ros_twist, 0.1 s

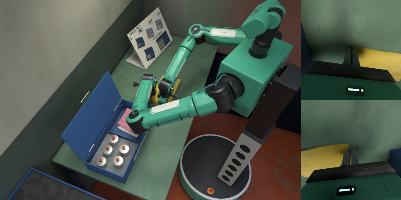R 436 164 863, 5 -5 -100, -28 96 -6, 4. L 539 193 863, 0 -7 -100, 30 -95 7, 3. Base. Camera -140 946 2135, 41 -46 -78, -75 -66 -1

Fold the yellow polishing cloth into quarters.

right_twist: {linear: {x: 0.003, y: -0.007, z: 0.000}, angular: {x: -0.08, y: 0.00, z: 0.00}}
right_gripper: {position: 0.006}
left_twist: {linear: {x: 0.002, y: -0.010, z: 0.000}, angular: {x: 0.00, y: 0.00, z: 0.00}}
left_gripper: {position: 0.000}
cmd_vel: {linear: {x: 0.000, y: 0.000}, angular: {z: 0.00}}
